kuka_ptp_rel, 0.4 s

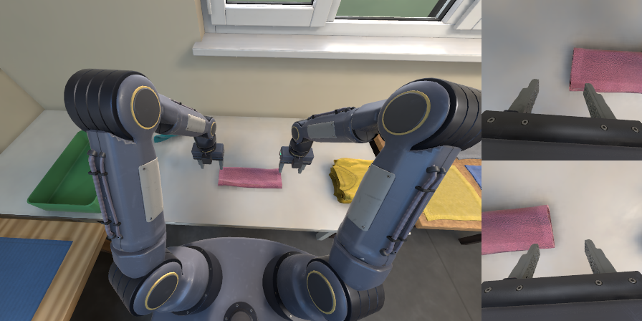R joints -14 36 -11 106 -21 43 21, 450 -176 95, -1 0 -100, 0 -100 0, 68. L joints -29 40 -25 105 -5 41 12, 452 143 95, 0 -1 -100, -1 -100 1, 67. Torso joints 525. Base. Head 3 55. Camera 45 3 728, 57 3 -82, 5 -100 0

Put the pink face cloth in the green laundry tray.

R: PTP_REL {A1 0.63, A2 2.03, A3 1.67, A4 0.03, A5 1.85, A6 -2.73, A7 -0.02}
L: PTP_REL {A1 1.00, A2 1.75, A3 2.33, A4 -0.22, A5 2.14, A6 -2.07, A7 -0.20}
